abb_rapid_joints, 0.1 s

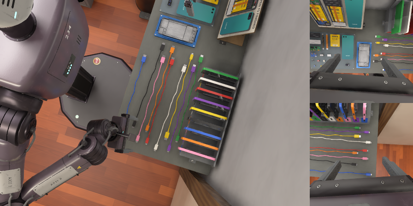R joints -4 56 -34 135 -52 -62 102, 340 -167 169, 43 7 -90, 16 -99 0, 110. L joints -13 105 0 123 -58 -1 125, 414 371 285, 24 -4 -97, -3 -100 4, 110. Torso joints 899. Base. Camera 429 -139 1334, -4 10 -99, 95 31 0
T_ROB_R: MoveAbsJ [-3.7,56.3,-33.6,134.8,-51.6,-62.4,101.9], vmax, fine, tool0;
T_ROB_R: g_MoveTo 110.0;
T_ROB_L: MoveAbsJ [-12.6,105.3,0.0,122.8,-58.3,-0.6,124.5], vmax, fine, tool0;
T_ROB_L: g_MoveTo 110.0;
Set_torso [898.5];
Set_base [0.0,0.0,0.0];

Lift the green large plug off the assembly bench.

T_ROB_R: MoveAbsJ [-3.7,56.6,-34.0,134.6,-50.5,-62.4,101.2], vmax, fine, tool0;
T_ROB_L: MoveAbsJ [-10.2,95.4,-8.2,125.6,-56.0,-14.1,119.8], vmax, fine, tool0;
Set_torso [899.8];
Set_base [-0.1,-0.2,0.0];
